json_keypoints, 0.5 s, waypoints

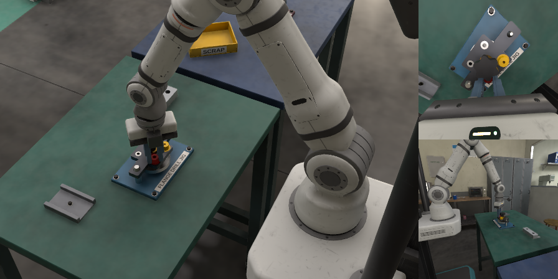R 489 2 72, 0 -1 -100, -74 -67 0, 17. Base. Camera -49 779 1099, 31 -62 -72, -90 -44 0
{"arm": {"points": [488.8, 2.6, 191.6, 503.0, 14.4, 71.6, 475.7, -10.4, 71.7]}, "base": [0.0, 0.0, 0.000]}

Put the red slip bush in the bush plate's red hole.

{"arm": {"points": [489.3, 2.6, 199.9, 507.6, 18.2, 79.9, 472.2, -14.0, 79.8]}}
